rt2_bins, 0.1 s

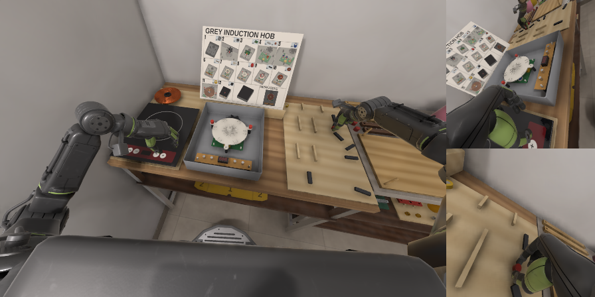R 616 -508 23, 0 0 -100, 92 -38 0, 3, tips 15 33 124, 16 59 125, 7 43 72, -10 40 63, -21 39 57. L 399 222 108, 3 -1 -100, -59 81 -3, 37, tips 15 -21 124, 23 -73 125, 7 -72 125, -10 -40 66, -22 -39 60. Base. Head 3 55. Camera 95 3 548, 57 3 -82, 5 -100 0

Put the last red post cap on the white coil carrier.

0 127 131 139 128 128 130 255 128 128 128 128 128 128 128 128 127 128 128 128 128 128 127 128 128 128 128 128 128 157 128 128 128 128 128 128 128 128 128 128 128 128 128 128 128 128 128 128 128 128
